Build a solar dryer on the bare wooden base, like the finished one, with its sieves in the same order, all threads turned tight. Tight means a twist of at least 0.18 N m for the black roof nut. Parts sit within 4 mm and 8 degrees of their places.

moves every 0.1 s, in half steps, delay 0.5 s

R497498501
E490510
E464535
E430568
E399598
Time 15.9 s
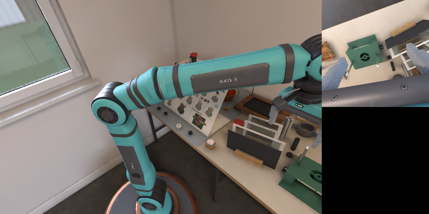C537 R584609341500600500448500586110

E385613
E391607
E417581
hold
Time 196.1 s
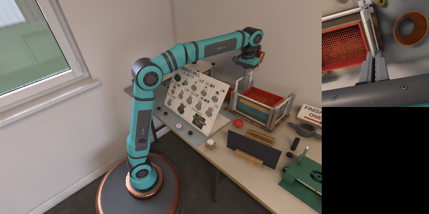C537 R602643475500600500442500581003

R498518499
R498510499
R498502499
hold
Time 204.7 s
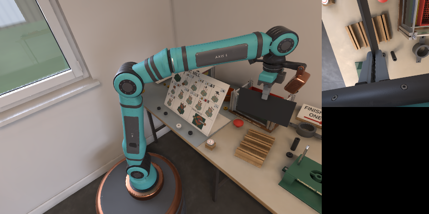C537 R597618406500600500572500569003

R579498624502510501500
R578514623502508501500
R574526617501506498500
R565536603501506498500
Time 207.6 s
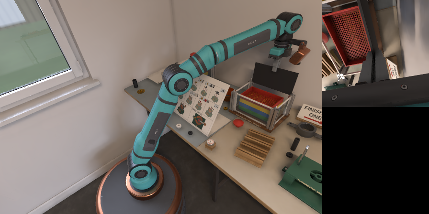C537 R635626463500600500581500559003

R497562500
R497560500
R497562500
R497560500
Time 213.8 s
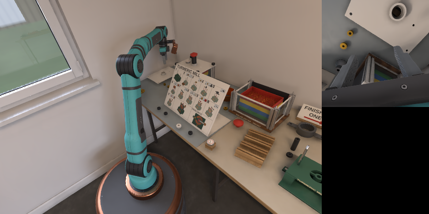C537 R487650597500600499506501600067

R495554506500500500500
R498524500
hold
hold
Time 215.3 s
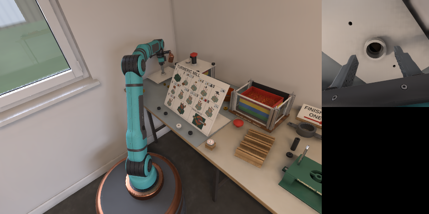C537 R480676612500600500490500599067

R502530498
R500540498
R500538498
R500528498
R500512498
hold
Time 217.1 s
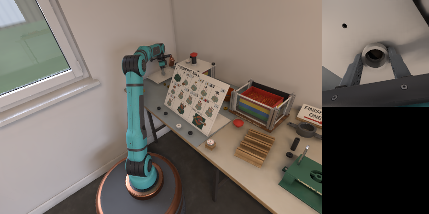C537 R480684613500600500490500599046

R498412496
R498390496
R501378494
R507370489
R514368481
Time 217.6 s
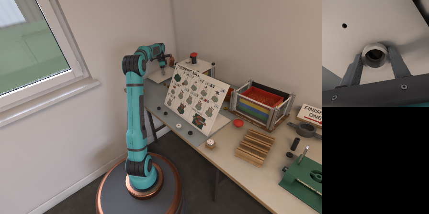C537 R480682613500600500490500599046

R528370467
R537374454
R551382437500498500500
R560390426500494500500
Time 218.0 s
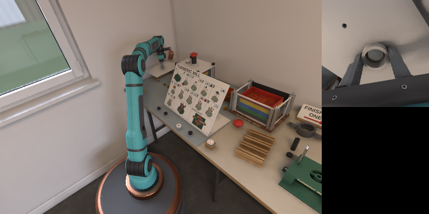C537 R480664612500600500490500599046

R574400413500486500500
R579408406500478500500
R585414399500470500500
R588422394500466500500
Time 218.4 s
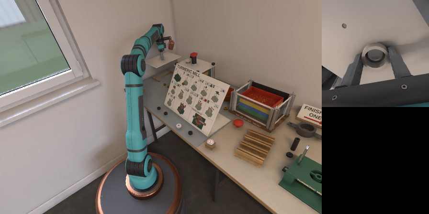C537 R485642607500600500490500599046

R591430389500462500500
R595438388501460498500
R596446385501456498500
R597456385501454498500
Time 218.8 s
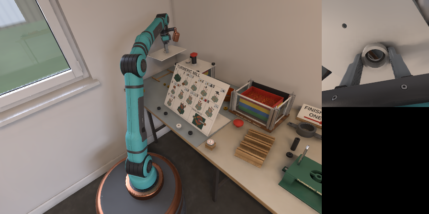C537 R498625592500600500480500598046

R597466384500454500500
R599474382498454499500
R600484380498452499500
R601492381498450499500
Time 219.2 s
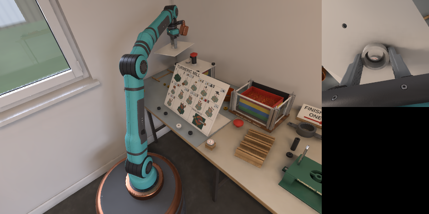C537 R514613573500600500458500591046

R601502380500450500500
R600508381500452500500
R601518381500452500500
R599522381499452498500
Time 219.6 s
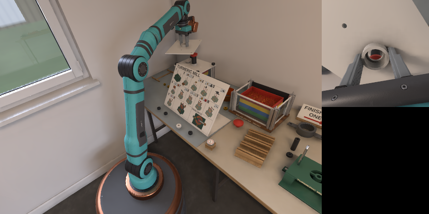C537 R532608553500600500434500575046

R599530382499454498500
R599532383499454498500
R600536383500456500500
R600536384500458500500
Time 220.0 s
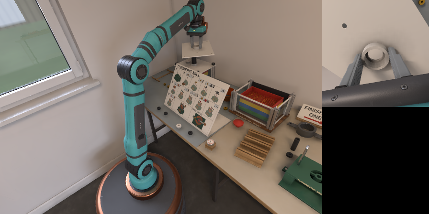C537 R550608532499600500414499551046

R598538383500462500500
R598538385500464498500
R598536385500468498500
R599536385500472498500
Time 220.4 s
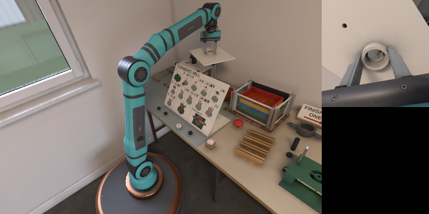C537 R567614512500600500403500524046

R598538384498482500500
R600538384
R597538387
R594540391
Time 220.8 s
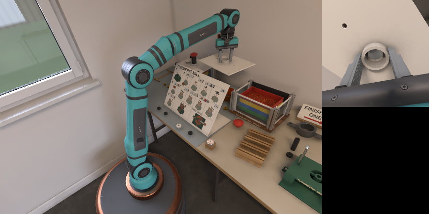C537 R584621491500600501400500500046

R585544402
R571546417
R550542443
R528532467
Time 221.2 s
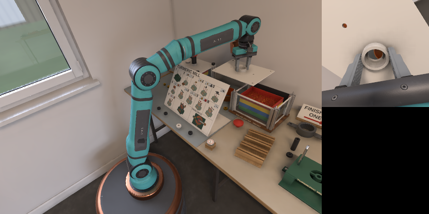C537 R602628471499600500401499489046

R511518489500500498500
R500506498
hold
hold
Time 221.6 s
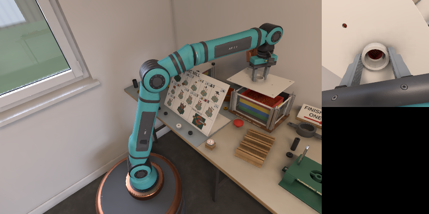C537 R617636454499600500401499490046

hold
hold
R498496500
R498496502
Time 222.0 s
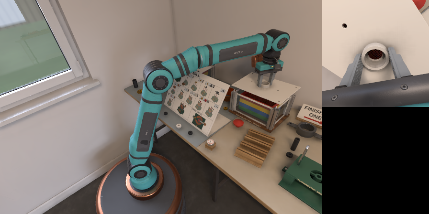C537 R619640451500600500401500490046

hold
R496496504
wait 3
R498508502
R496520502
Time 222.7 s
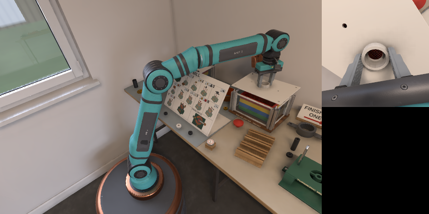C537 R619640451500600500401500490046

R496526502
R496522500
R496516500
R498514500
hold
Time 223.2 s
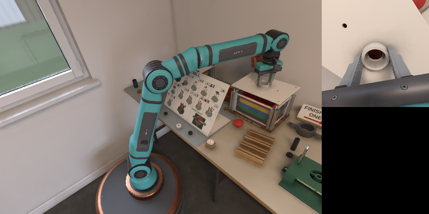C537 R619641451500600500401500490046

hold
hold
hold
hold
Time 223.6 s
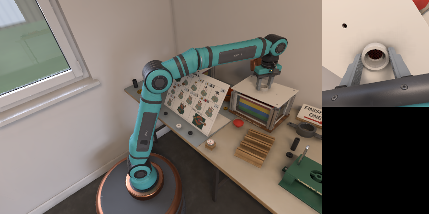C537 R619645451500600500401500490046

R498504502
R498512502
R496518502
R496514500
R496506500
hold
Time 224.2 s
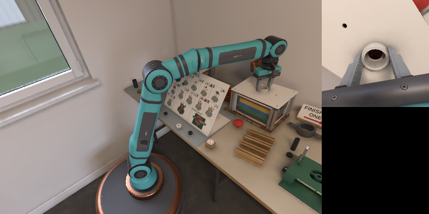C537 R619647451500600500401500490046

hold
R498498502500500500515
hold
hold
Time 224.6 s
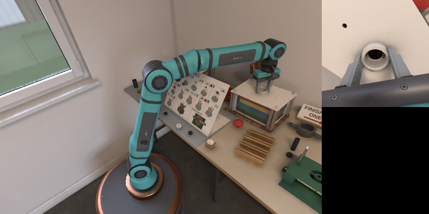C537 R619650451500600500401500490046

R498498500
hold
hold
R498486502
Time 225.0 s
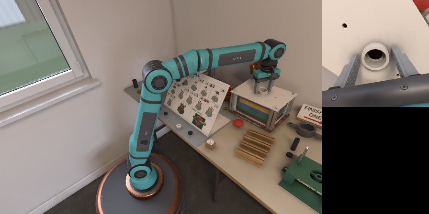C537 R619650452500600500401500490061

R496470500
R494450497
R487438493500500500491
R466434476500496500500
R444436458500492500491
R417442435500486500500
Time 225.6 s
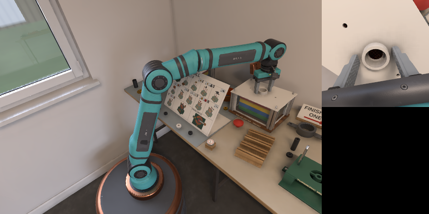C537 R619649452500600500401500490061

R399448423500482500493
R384460419500476500500
R378468420498474500500
R370476427498472500500
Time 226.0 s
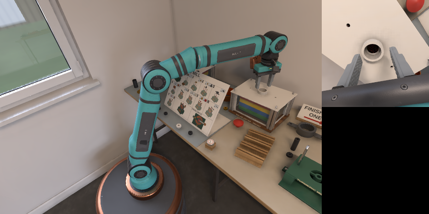C537 R615638448500600500401500488043

R364482434498470501500
R359492447499468502500
R357502455499468502500
R354512470500468500500
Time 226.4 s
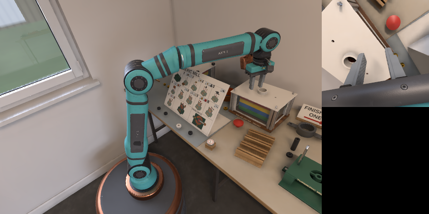C537 R596631434500600501403501475036

R352520480500468500500
R353528491500468500500
R353536500499468502500
R356544509499470502500
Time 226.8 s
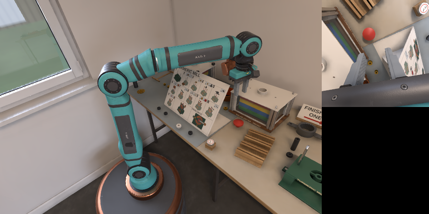C537 R572629423500600500410500457036

R362550517499472502500
R380564520500476500500
R398578518500478500500
R424596512501482501500
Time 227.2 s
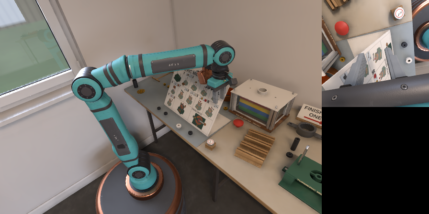C537 R546634421501600500420501440036

R445604509501486501500
R467610505501492501500
R481608503
R492604499
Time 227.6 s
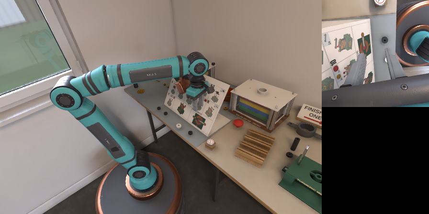C537 R524645424501600500431500428036

R497594500500500500500
R499574498
R500550500
R499526498
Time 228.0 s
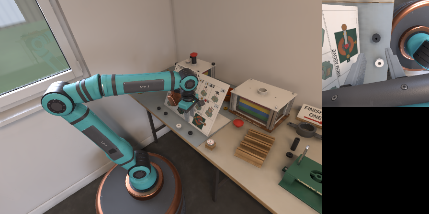C537 R517665425500600500436500423036

hold
hold
hold
R499504498
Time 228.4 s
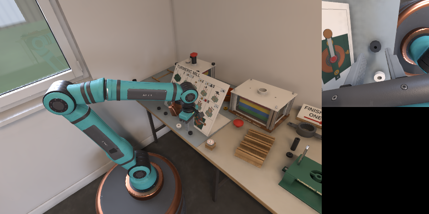C537 R517679425500600500436500423036

R499514498
R497528500500502500500
R498536501
R498534501
R499526498
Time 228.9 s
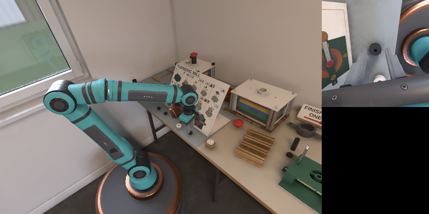C537 R517681425500600500436500423036

R499512498
R499504498
hold
R499500498500500500494
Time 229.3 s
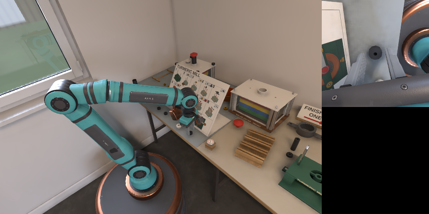C537 R516687426500600500435500424036

hold
R499498498500500500494
hold
R497498500500500500494
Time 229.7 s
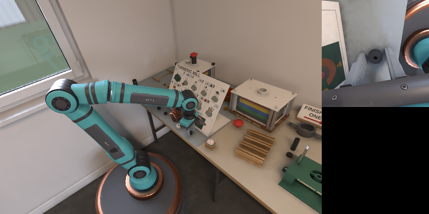C537 R516688425500600500435500424036

hold
R497498500500500500494
hold
R500498500
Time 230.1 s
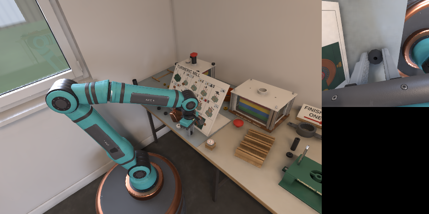C537 R517688425500600500435500424025

hold
hold
R499498498
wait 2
R499498498
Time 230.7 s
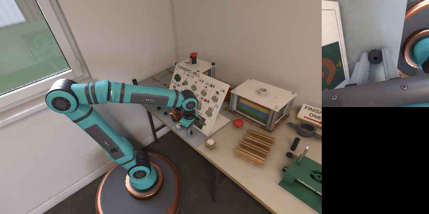C537 R516688425500600500435500424025

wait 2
R499486498
R502472496
R511454485500498500500
R526442472
R552440450500494500500
R578440432500490500500
R601444424500486500500
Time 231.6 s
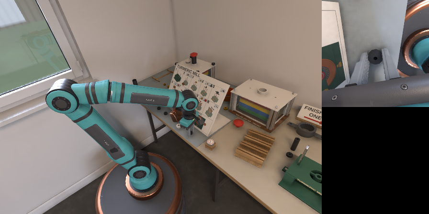C537 R517688425500600500435500424025

R616444430499484498500
R624444445499482498500
R631442459499480498500
R635440474499480498500
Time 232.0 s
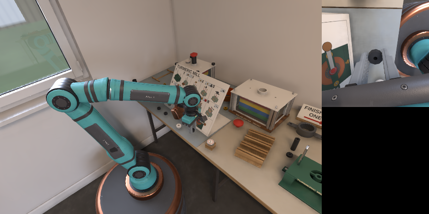C537 R522678420500600500437500422025

R636440487499480498500
R636440498499480498500
R635440505499480498500
R635440514499480498500
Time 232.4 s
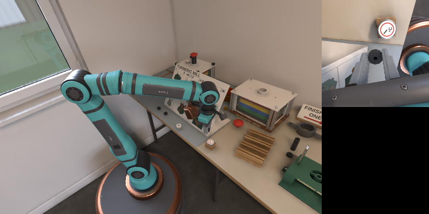C537 R543668408499600501445500417025

R636440520499480498500
R634442526500480500500
R633442530500482500500
R631446531500484500500
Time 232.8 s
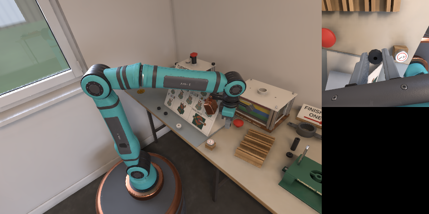C537 R567658406500600500456500410025

R625450532501486497500
R610462531501490497500
R591476528501492498500
R561494519499496498500
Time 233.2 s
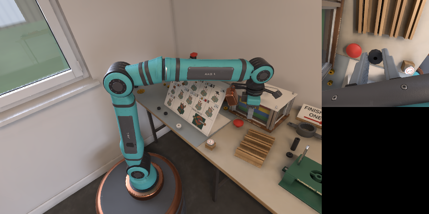C537 R591648409499600500467500406025

R534506512
R512508505
hold
hold
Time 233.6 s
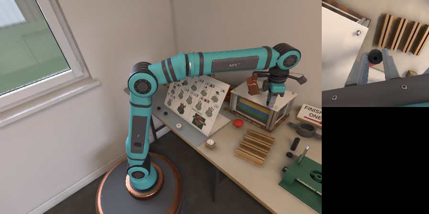C537 R613640414499600500475500403025

hold
hold
hold
hold
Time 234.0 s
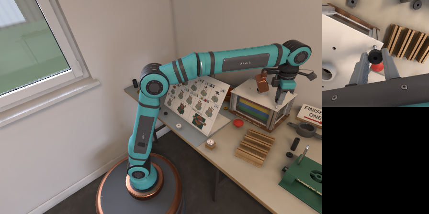C537 R620641416500600500476500403025

R497496503
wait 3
R496506501
R496516501
R496522501
R498524500
